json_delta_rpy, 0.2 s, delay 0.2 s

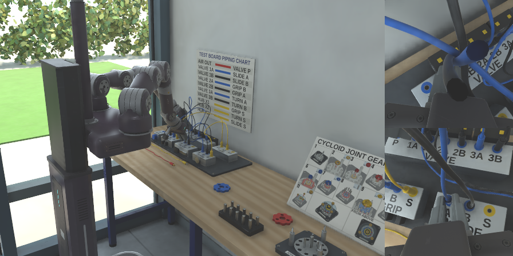R 531 167 823, 59 24 -77, 38 -92 0, 11. L 660 292 822, 46 -45 -77, -69 -72 1, 12. Base. Camera -572 -1418 1517, 56 77 -31, 81 -59 1

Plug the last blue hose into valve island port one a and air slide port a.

{"right": {"position": {"x": 0.1, "y": 0.0, "z": -0.9}, "grip": 0.00}, "left": {"position": {"x": 0.3, "y": 0.6, "z": -0.8}, "grip": 0.00}}
